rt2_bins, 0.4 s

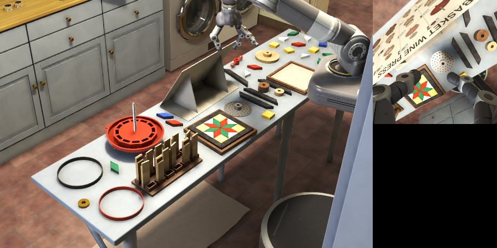R 594 -127 1078, -1 -1 -100, -83 -56 1, 47, tips 0 -38 176, 30 124 157, 0 33 178, -30 125 157. Base. Camera -128 1855 2147, 34 -74 -58, -90 -43 1

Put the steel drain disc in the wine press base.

0 89 145 67 127 128 78 202 128 133 129 128 127 129 128 130 129 128 129 127 128 128 128
